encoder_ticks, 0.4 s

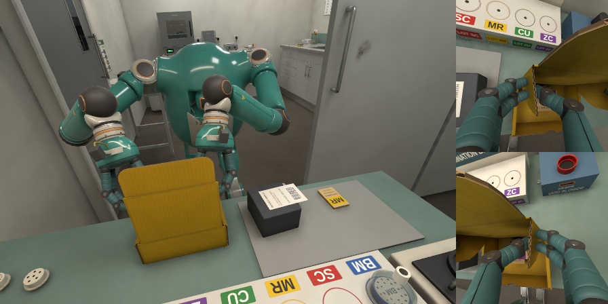R joints 65 56 -18 105 58 -88 135, 613 -238 179, 52 19 -83, 1 -98 -21, 2, tips 0 -7 143, 12 13 146, -12 12 146. L joints 83 12 -29 88 26 -101 148, 611 -61 178, 52 -19 -84, 0 -97 22, 2, tips 0 7 143, 12 -13 146, -12 -11 146. Torso joints 416. Base. Camera 1003 -90 504, -85 15 -51, 21 98 -5
2784,2690,1843,3248,2707,1043,3585,2,0,-7,143,12,13,146,-12,12,146,2997,2183,1720,3046,2345,903,3735,2,0,7,143,12,-13,146,-12,-11,146,416,0,0,2048

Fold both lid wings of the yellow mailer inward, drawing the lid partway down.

2594,2710,1888,3441,2527,1195,3645,0,0,-4,142,12,6,144,-12,7,145,2886,2212,1605,3237,2161,960,3800,0,0,6,142,12,-7,144,-12,-7,144,416,0,0,2048
